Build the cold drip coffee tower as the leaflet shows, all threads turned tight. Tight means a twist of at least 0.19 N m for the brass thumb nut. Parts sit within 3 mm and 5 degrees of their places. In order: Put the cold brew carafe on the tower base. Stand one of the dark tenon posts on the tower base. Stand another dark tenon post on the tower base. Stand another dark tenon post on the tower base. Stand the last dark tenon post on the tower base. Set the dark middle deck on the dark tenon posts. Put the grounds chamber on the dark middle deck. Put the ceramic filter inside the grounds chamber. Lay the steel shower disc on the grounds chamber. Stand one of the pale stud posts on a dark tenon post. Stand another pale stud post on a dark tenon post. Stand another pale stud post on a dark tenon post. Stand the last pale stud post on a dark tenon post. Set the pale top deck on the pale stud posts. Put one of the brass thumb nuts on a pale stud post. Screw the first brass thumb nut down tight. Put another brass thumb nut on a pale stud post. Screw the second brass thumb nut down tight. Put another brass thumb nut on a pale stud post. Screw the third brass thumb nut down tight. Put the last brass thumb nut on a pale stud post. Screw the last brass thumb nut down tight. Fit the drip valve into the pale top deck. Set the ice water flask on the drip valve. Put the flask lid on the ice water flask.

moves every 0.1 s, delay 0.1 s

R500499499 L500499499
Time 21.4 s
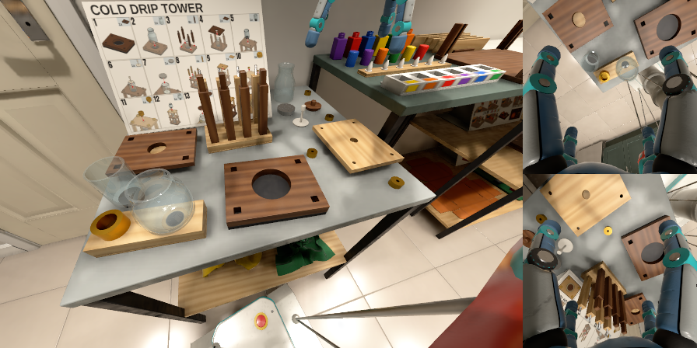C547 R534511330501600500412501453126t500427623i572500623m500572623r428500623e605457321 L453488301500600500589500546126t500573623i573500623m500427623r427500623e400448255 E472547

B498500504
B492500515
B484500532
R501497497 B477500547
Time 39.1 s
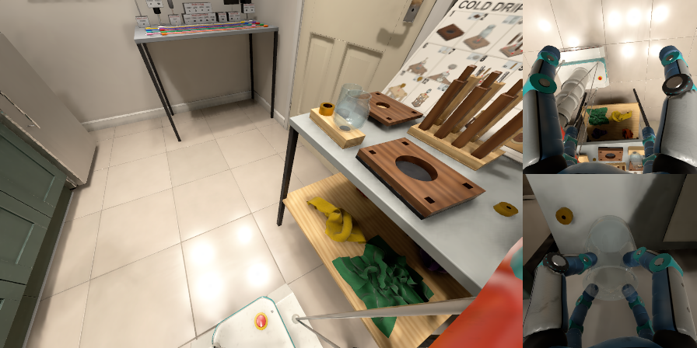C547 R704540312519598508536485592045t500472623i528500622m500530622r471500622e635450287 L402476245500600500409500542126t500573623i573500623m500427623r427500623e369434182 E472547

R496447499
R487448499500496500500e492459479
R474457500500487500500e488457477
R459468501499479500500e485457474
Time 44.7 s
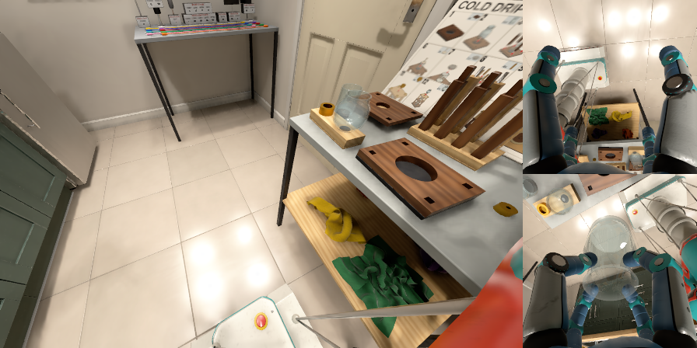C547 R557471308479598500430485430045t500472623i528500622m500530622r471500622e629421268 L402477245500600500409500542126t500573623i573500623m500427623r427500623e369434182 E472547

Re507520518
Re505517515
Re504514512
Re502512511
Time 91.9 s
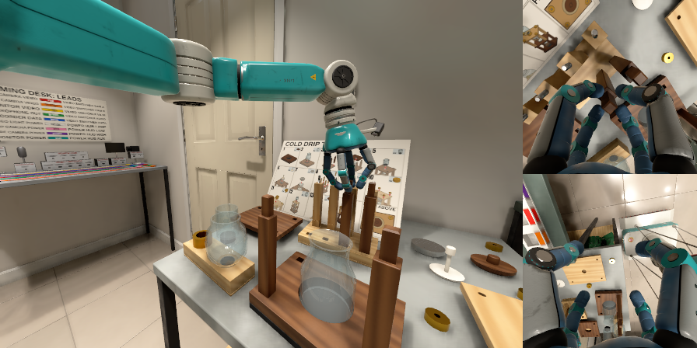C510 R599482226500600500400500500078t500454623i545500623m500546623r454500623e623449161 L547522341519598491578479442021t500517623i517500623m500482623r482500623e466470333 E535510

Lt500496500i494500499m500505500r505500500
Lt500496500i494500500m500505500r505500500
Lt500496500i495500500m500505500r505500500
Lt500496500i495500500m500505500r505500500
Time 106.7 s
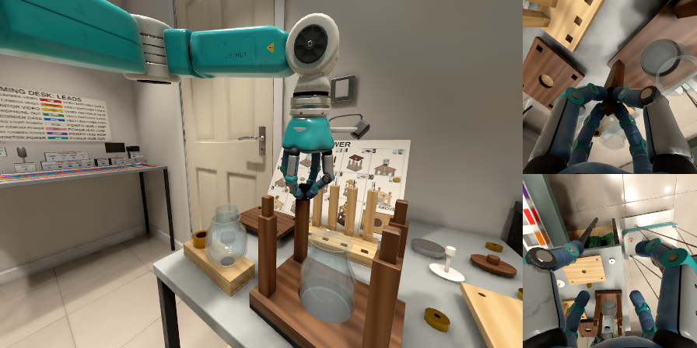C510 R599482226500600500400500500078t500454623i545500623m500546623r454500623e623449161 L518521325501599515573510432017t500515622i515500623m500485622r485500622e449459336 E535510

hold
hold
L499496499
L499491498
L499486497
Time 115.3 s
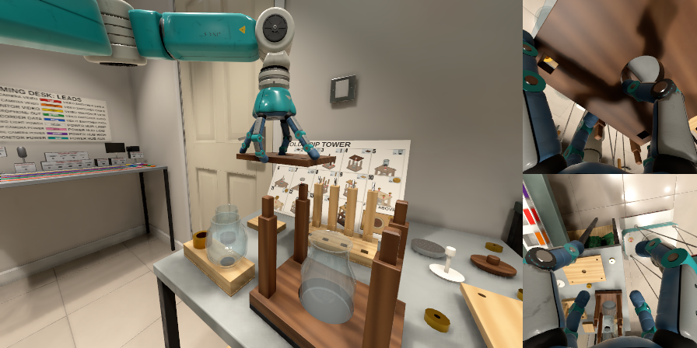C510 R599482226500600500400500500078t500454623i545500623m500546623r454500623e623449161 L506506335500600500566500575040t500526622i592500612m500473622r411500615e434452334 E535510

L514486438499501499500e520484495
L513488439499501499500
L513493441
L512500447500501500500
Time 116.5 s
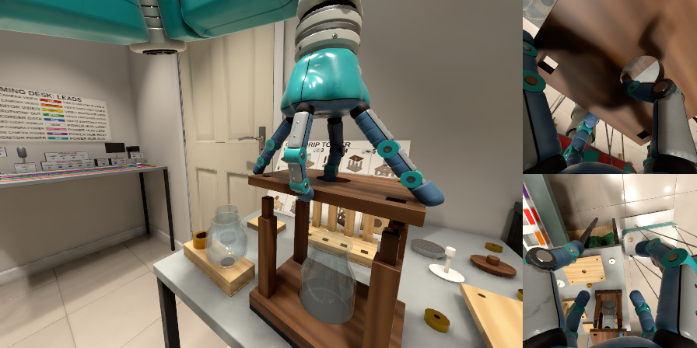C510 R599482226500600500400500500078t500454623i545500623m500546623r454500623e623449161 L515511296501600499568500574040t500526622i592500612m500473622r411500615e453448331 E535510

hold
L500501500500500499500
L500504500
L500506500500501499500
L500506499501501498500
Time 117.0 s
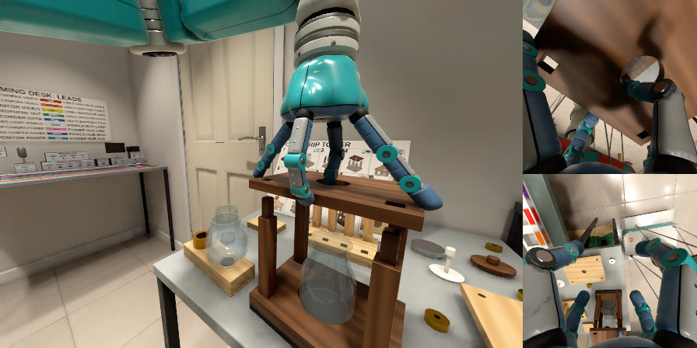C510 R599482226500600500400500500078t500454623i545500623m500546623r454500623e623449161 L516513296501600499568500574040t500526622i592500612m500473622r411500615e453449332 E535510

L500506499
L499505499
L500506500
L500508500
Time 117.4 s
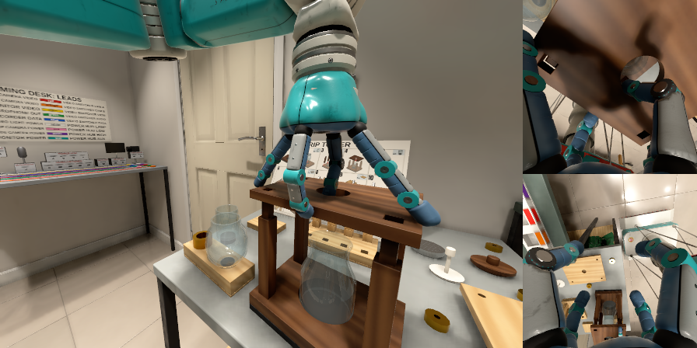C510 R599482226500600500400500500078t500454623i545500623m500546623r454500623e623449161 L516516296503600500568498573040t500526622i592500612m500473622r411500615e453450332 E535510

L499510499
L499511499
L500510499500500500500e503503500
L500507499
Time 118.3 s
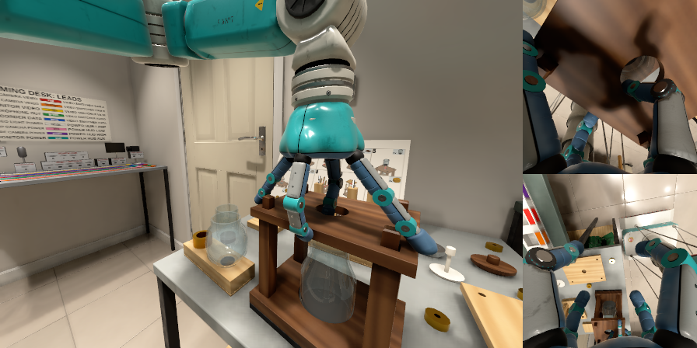C510 R599482226500600500400500500078t500454623i545500623m500546623r454500623e623449161 L516522296503600499568498573040t500526622i592500612m500473622r410500614e454453333 E535510

Lt500483492i497500502m500526488r502500501
Lt500499500i500500501m500501500r499500500
Lt500501500m500499500
Lt500502500m500498500
L500500499t500503500i499500501m500497500r499500499
Lr500500501
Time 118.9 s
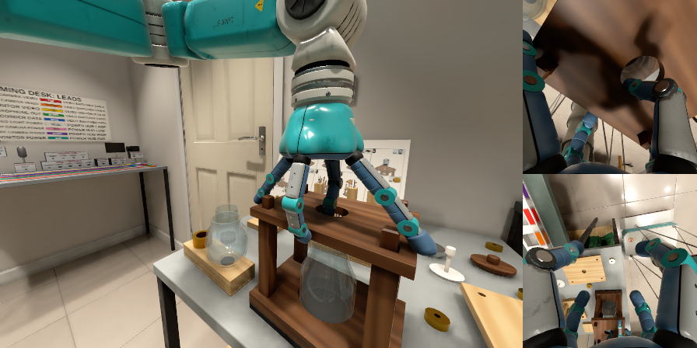C510 R599482226500600500400500500078t500454623i545500623m500546623r454500623e623449161 L516522296503600500568498573045t500529622i593500611m500470622r410500614e454453333 E535510

Lt500502500r498500498
Lr501500501
L499497499r502500502
L499493500
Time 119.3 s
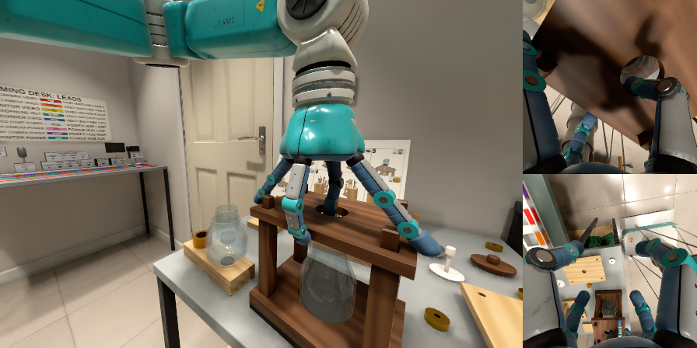C510 R599482226500600500400500500078t500454623i545500623m500546623r454500623e623449161 L516522296503600500568498573050t500532622i594500611m500468623r408500612e455453333 E535510

L499488500t500499500r502500502
L499483500t500501500i500500499m500499500r499500499
L499481500i502500498m500498500r496500497
L500480500t500502500i504500497r496500497
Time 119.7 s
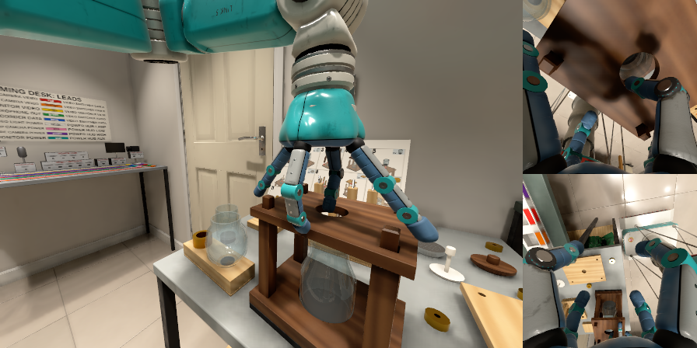C510 R599482226500600500400500500078t500454623i545500623m500546623r454500623e623449161 L515518296503600500568498573050t500531622i592500612m500468623r411500614e454451333 E535510

L499484499t500502501r494500495
Li502500498r496500497
Lr497500497
Lr498500498
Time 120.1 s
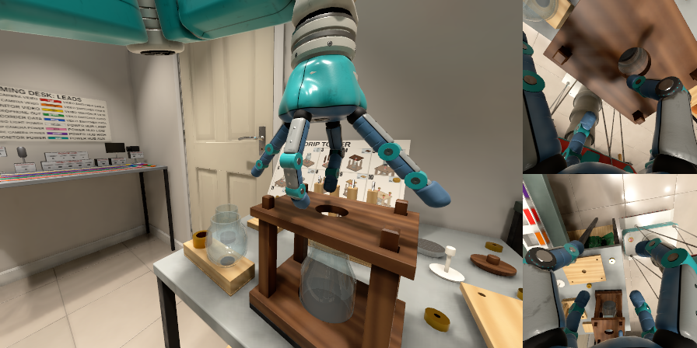C510 R599482226500600500400500500078t500454623i545500623m500546623r454500623e623449161 L515512296503600500568498573054t500534623i596500609m500466623r406500611e452448332 E535510

Li501500499r498500498
hold
hold
L500499500
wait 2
L500499499
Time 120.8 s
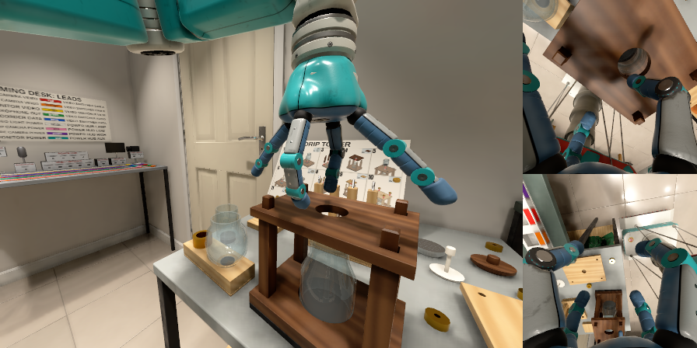C510 R599482226500600500400500500078t500454623i545500623m500546623r454500623e623449161 L515512296503600500568498573054t500534623i596500608m500466623r404500608e452448332 E535510

hold
Lm500499500
Lt500506502i497500503m500494502r503500503
Lt500518503i489500508m500482504r510500508
Lt500528502i482500512m500469502r518500512
Lt500531498i480500512m500468498r521500512
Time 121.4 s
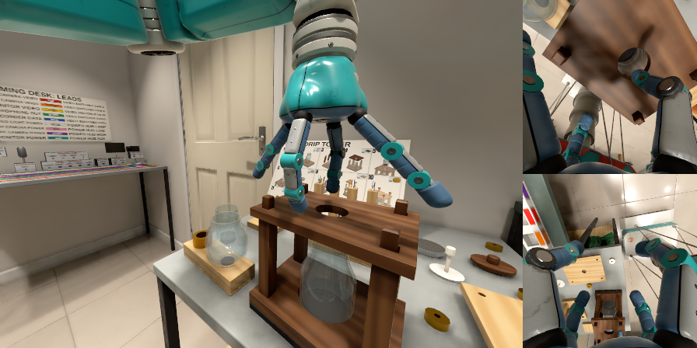C510 R599482226500600500400500500078t500454623i545500623m500546623r454500623e623449161 L515512296503600500568498573075t500545626i591500613m500456626r409500613e453448332 E535510

Li485500508m500477496
Lt500512497m500488497
hold
hold
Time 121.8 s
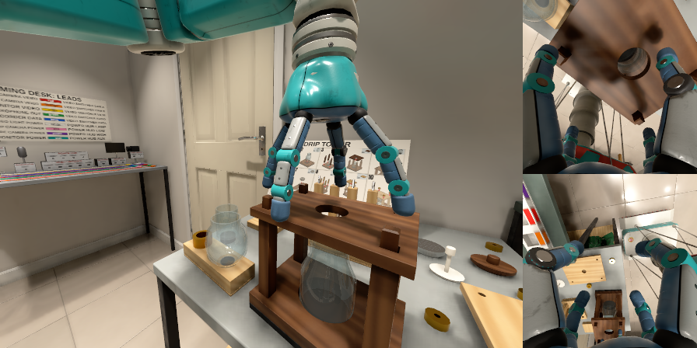C510 R599482226500600500400500500078t500454623i545500623m500546623r454500623e623449161 L515512296503600500568498573126t500571624i574500622m500429623r426500622e453448332 E535510

hold
L499490501t500495500i495500500m500505500r506500500
L496482504t500488500i487500500m500512500r513500500
L489485515500498500500t500488500i488500500m500512500r513500500
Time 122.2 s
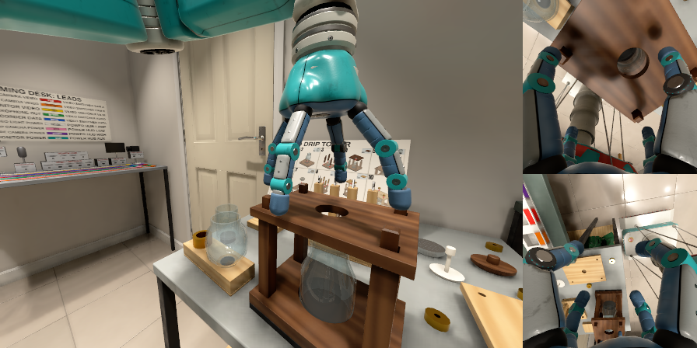C510 R599482226500600500400500500078t500454623i545500623m500546623r454500623e623449161 L515510297503600500568498573126t500570623i570500623m500430623r430500623e452448332 E535510

L481493527500496501500t500490500i488500500m500511500r512500500
L474500538500490501500t500494500i488500500m500511500r512500500
L471504545500484501500t500495500i488500500m500511500r513500500
L469507548500483501500t500495500i488500500m500511500r511500500e457505499
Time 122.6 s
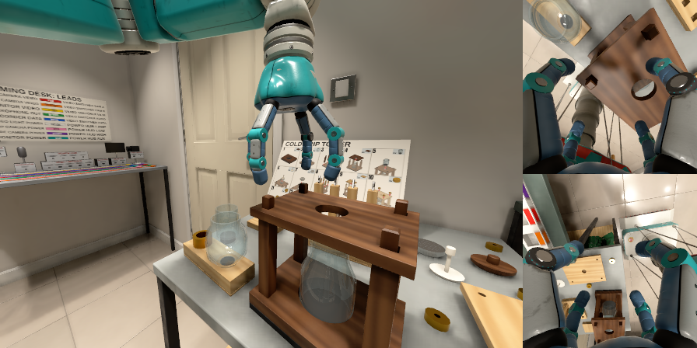C510 R599482226500600500400500500078t500454623i545500623m500546623r454500623e623449161 L507508309502600500560499580099t500557624i554500623m500445623r446500623e440448333 E535510

L468508549500484500500t500494500i495500500m500504500r505500500
L468509549500485500500t500493500i495500500m500505500r504500500
L468510549500486501500t500492500
L468511549500484501500i486500499m500514499r515500499
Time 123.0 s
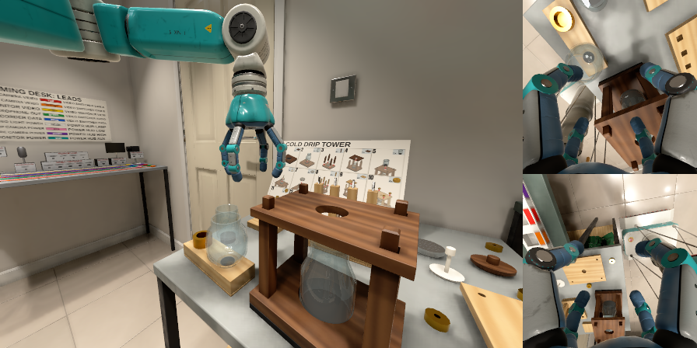C510 R599482226500600500400500500078t500454623i545500623m500546623r454500623e623449161 L493512331502600499540500592084t500550624i546500623m500453623r454500623e422451332 E535510

L469512547500483501500t500500499i499500500m500502500r501500500
L471516543500486501500t500497500i495500500m500506500r505500500
L476520537501491501500t500499500i505500500m500496500r494500500
L485525524501496500500t500498500i504500500
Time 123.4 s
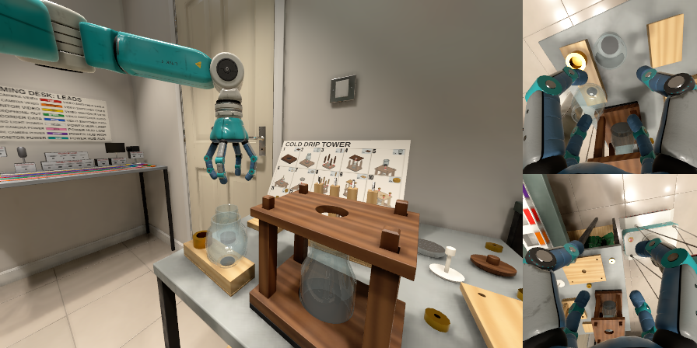C510 R599482226500600500400500500078t500454623i545500623m500546623r454500623e623449161 L480519350500600499519501598073t500546623i540500623m500459623r460500623e413455330 E535510

L492527511m500496500e500507502
L497523503
L500515500
L500508499
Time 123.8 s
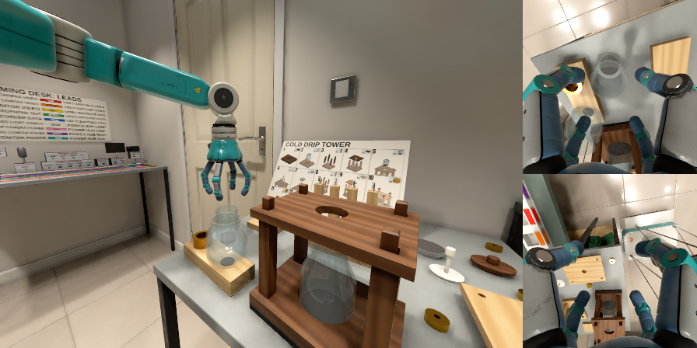C510 R599482226500600500400500500078t500454623i545500623m500546623r454500623e623449161 L477530355500600500517500599075t500545623i544500623m500456623r456500623e411459331 E535510

hold
hold
hold
L499506500
L499514500
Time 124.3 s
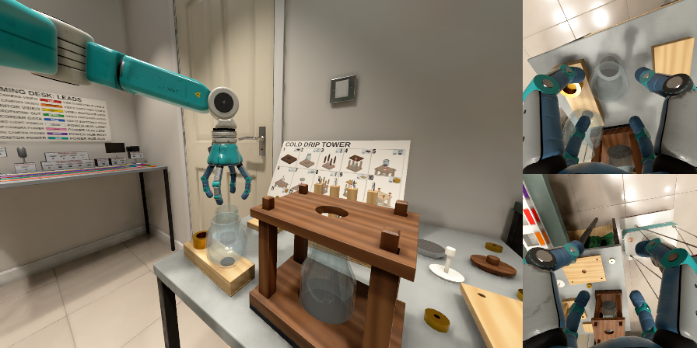C510 R599482226500600500400500500078t500454623i545500623m500546623r454500623e623449161 L477531355500600500517500599075t500545623i544500623m500456623r456500623e412460331 E535510

L499520499
L499522499
L499519499
L500512500
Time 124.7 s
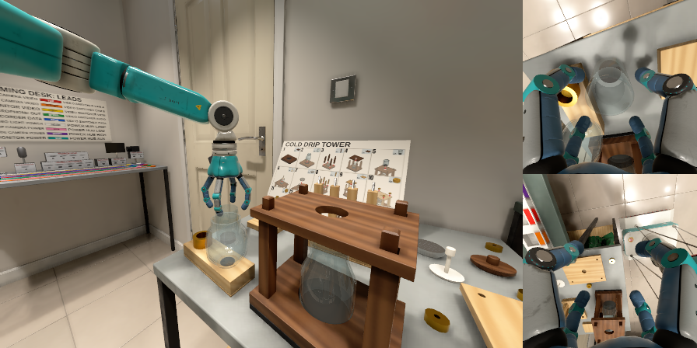C510 R599482226500600500400500500078t500454623i545500623m500546623r454500623e623449161 L477540355500600500517500599075t500545623i544500623m500456623r456500623e413463332 E535510

L500505499
hold
hold
hold
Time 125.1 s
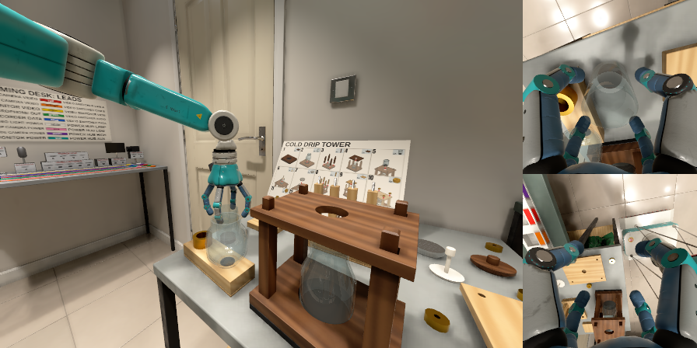C510 R599482226500600500400500500078t500454623i545500623m500546623r454500623e623449161 L477543355500600500517500599075t500545623i544500623m500456623r456500623e413465332 E535510

Lt500495500i495500500m500505500r505500500
hold
Lt500495500i495500500m500505500
Lt500495500i495500500m500505500r505500500
Lt500495500i495500500m500505500r505500500
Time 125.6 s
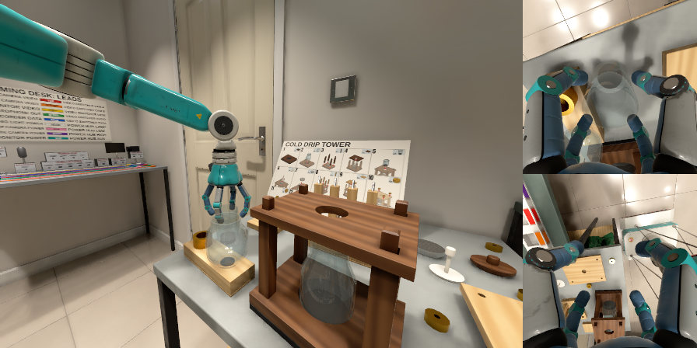C510 R599482226500600500400500500078t500454623i545500623m500546623r454500623e623449161 L477543355500600500517500599066t500540623i540500623m500460623r460500623e413465332 E535510

Lt500495500i495500500m500505500
Lt500495500i495500500m500505500r504500500
Lt500495500i495500500m500505500r505500500
Lt500499500i495500500m500505500
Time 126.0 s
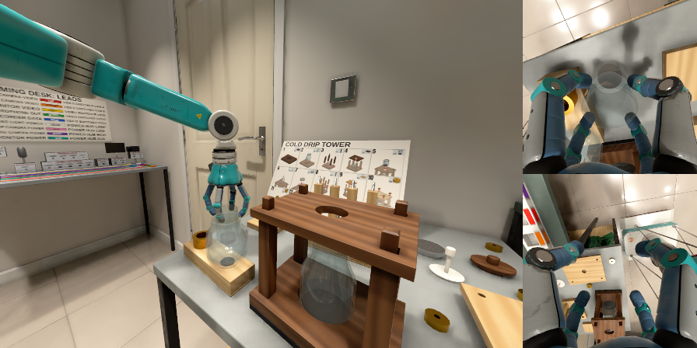C510 R599482226500600500400500500078t500454623i545500623m500546623r454500623e623449161 L477543355500600500517500599056t500534623i535500623m500465623r465500623e413465332 E535510

Lt500501500i499500500m500501500r504500500
Lt500492498i490500497m500511497r509500498
Lt500477491i471500487m500530487r528500488
Lt500466482i456500473m500544473r542500474
Lt500464480i454500469m500547468r545500470
L500493500i455500470m500546469r544500471
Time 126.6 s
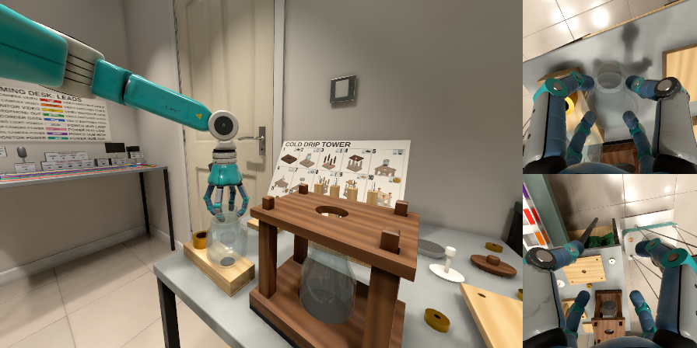C510 R599482226500600500400500500078t500454623i545500623m500546623r454500623e623449161 L477543355500600500517500599051t500532623i532500622m500467623r468500622e413465332 E535510

L500485500t500466481
L500474500
L499464499
L500455499
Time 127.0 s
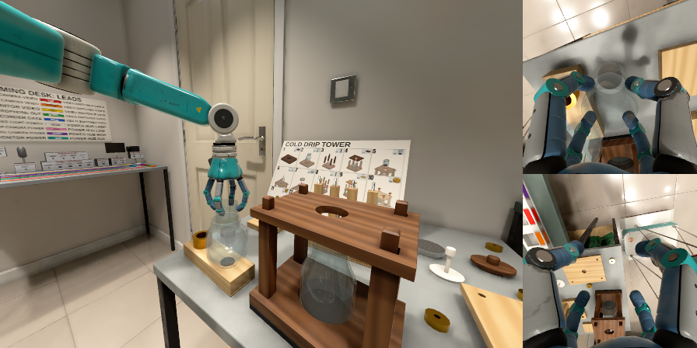C510 R599482226500600500400500500078t500454623i545500623m500546623r454500623e623449161 L477538355500600500517500599050t500532622i531500622m500468623r468500622e412463332 E535510

L502447497
L508446490500503500500e502480495
L519452478500510500500e510481498
L529461467500516501500e519484502
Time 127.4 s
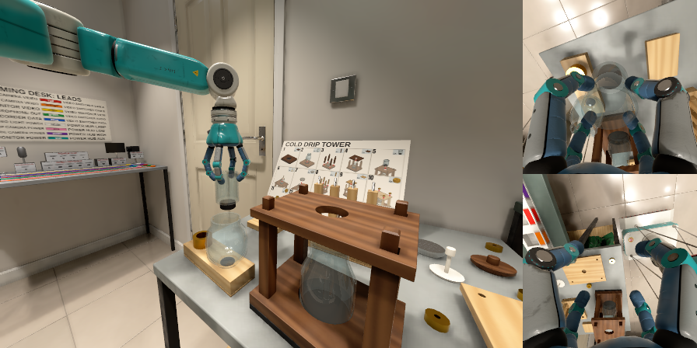C510 R599482226500600500400500500078t500454623i545500623m500546623r454500623e623449161 L478517353501600500518500598050t500531622i531500622m500468623r468500622e411455329 E535510

L534469461500519501500
L536474459499520500500
L537475458499520500500
L538475457500519500500
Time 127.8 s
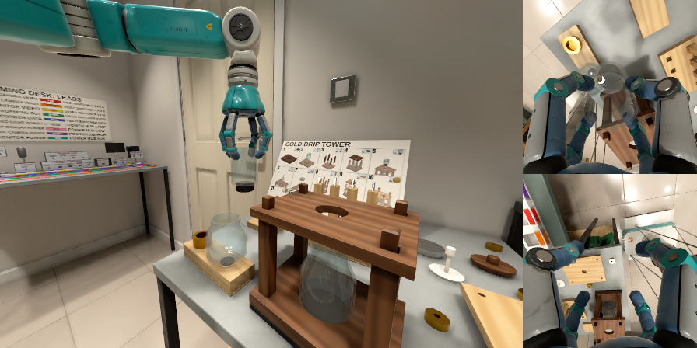C510 R599482226500600500400500500078t500454623i545500623m500546623r454500623e623449161 L492503338500600500544500590050t500531622i531500622m500468623r468500622e421449331 E535510

L538475457500519500500
L537475457500520499500e541485497
L537476458500520499500e542484494
L535481460500519500500
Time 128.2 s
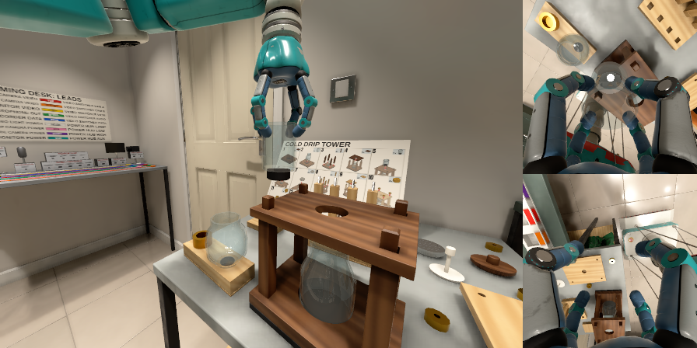C510 R599482226500600500400500500078t500454623i545500623m500546623r454500623e623449161 L509493320500600500568500573050t500531622i531500622m500468623r468500622e438444331 E535510

L532490464499517500500
L523504474499512500500
L511518486500506499500
L502523495
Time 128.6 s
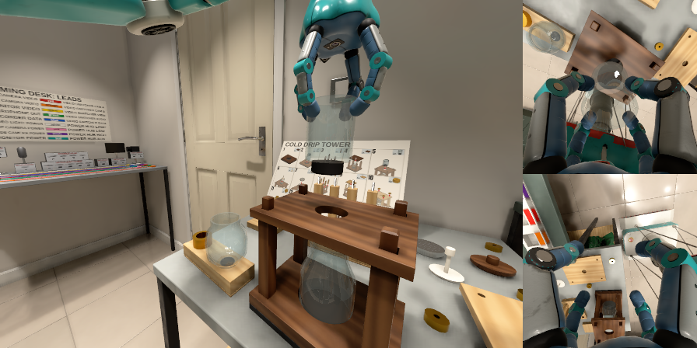C510 R599482226500600500400500500078t500454623i545500623m500546623r454500623e623449161 L522490306500600499584501555050t500531622i531500622m500468623r468500622e454441328 E535510

L499519499
L500511499
hold
hold
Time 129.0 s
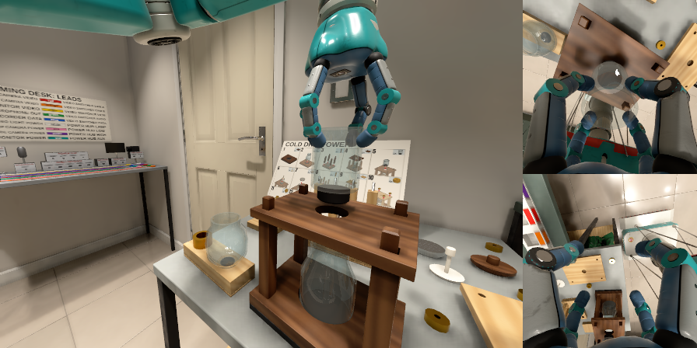C510 R599482226500600500400500500078t500454623i545500623m500546623r454500623e623449161 L523498304500600500584500553050t500531622i531500622m500468623r468500622e456445330 E535510

L499498500
hold
hold
hold
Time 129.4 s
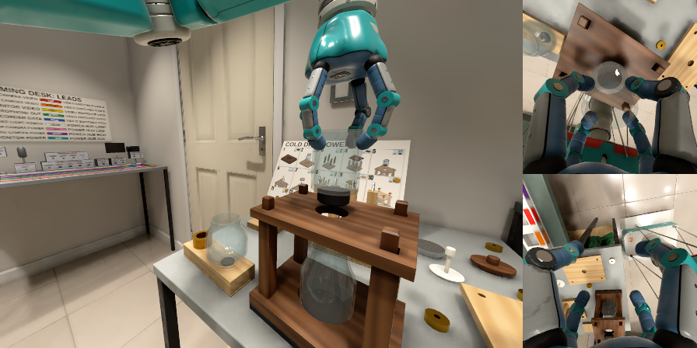C510 R599482226500600500400500500078t500454623i545500623m500546623r454500623e623449161 L523498304500600499584500554050t500531622i531500622m500468623r468500622e456445330 E535510

L499501500
L499504500
L499505500
L500505500
L500505499
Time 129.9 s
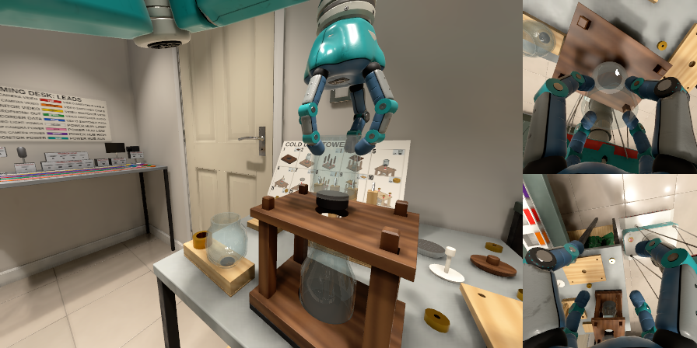C510 R599482226500600500400500500078t500454623i545500623m500546623r454500623e623449161 L523500305500600499584500554050t500531622i531500622m500468623r468500622e456446330 E535510

L499505499
L499506499
L499507499
L500507499
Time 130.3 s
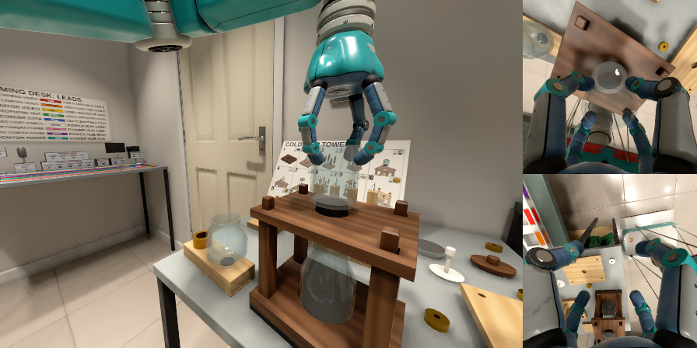C510 R599482226500600500400500500078t500454623i545500623m500546623r454500623e623449161 L523503305500600499584500554050t500531622i531500622m500468623r468500622e456447331 E535510

L500505499
L499502499
hold
hold
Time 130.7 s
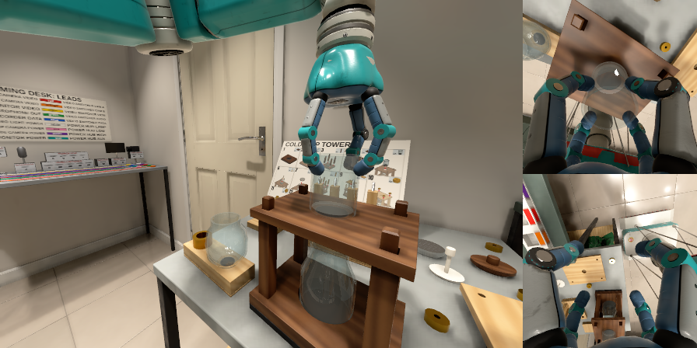C510 R599482226500600500400500500078t500454623i545500623m500546623r454500623e623449161 L523506304500600500584500554050t500532622i531500622m500468622r468500622e456448331 E535510

L499500500t500473488i464500481m500537480r536500481
Lt500490497i486500496m500514496r514500496
Lt500501500i501500500m500499500r499500500
Lt500502500i502500500m500498500r498500500
Lt500503500i503500500m500497500r497500500
Lt500503500i503500500m500497500r497500500
Lt500512500i511500500m500489500r489500500
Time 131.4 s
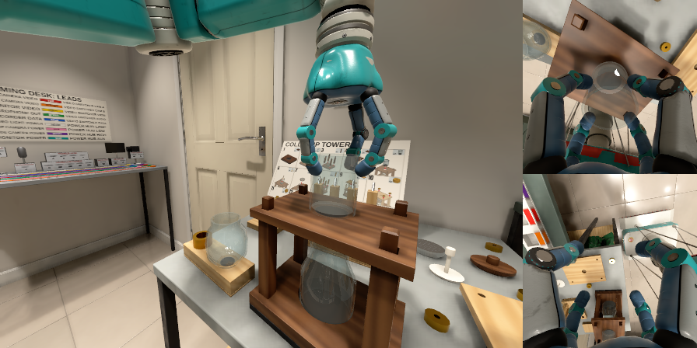C510 R599482226500600500400500500078t500454623i545500623m500546623r454500623e623449161 L523506305500600499584500554056t500535623i534500623m500465623r465500622e456448331 E535510

Lt500510500
Lm500492500r492500500
Lt500502500i504500500
Lr498500501
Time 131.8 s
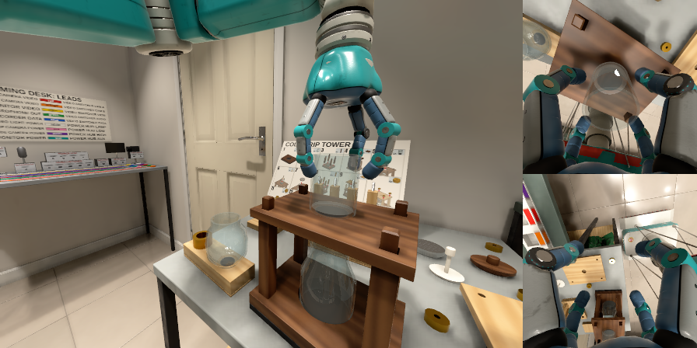C510 R599482226500600500400500500078t500454623i545500623m500546623r454500623e623449161 L523506305500600499584500554076t500545623i544500623m500456623r456500622e456449331 E535510

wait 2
E493500
E475502
E447506
E415510
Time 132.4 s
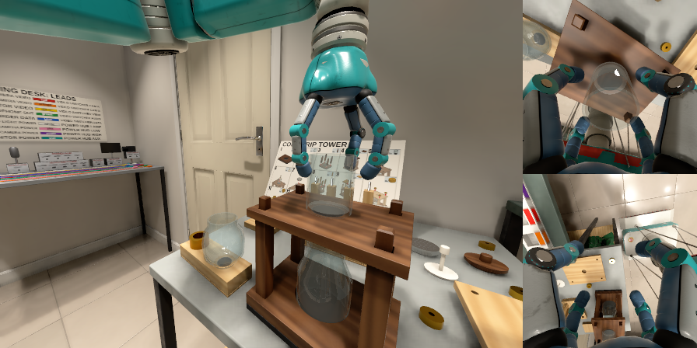C510 R599482229500600500400500497078t500454623i545500623m500546623r454500623e625449165 L520506305500600499583500556077t500545623i545500623m500455623r454500623e453449330 E533510

E386514
E363516
E347518
E341519
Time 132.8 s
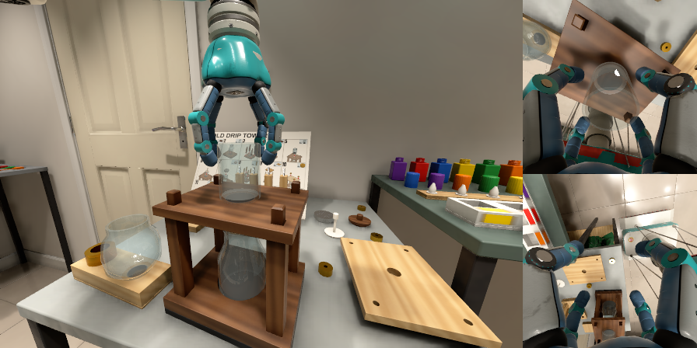C513 R588481270500600500410500456078t500454623i545500623m500546623r454500623e639447222 L485505306501600500552500586077t500545623i545500623m500455623r454500623e413447301 E509513

E343518
E355517
E377514
E405511
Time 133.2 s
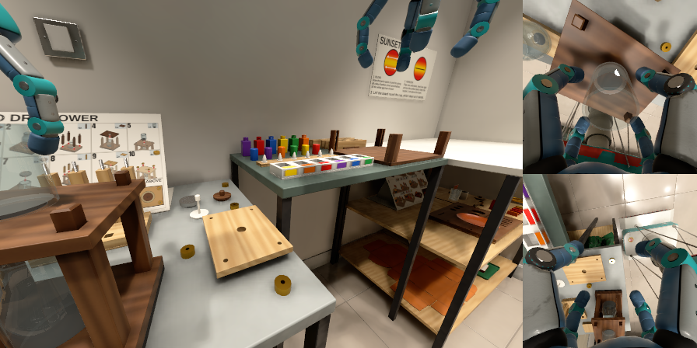C517 R541479315500600500458500409078t500454623i545500623m500546623r454500623e610445310 L437503279501600500487500599077t500545623i545500623m500455623r454500623e385445230 E470518

E438507
hold
hold
hold
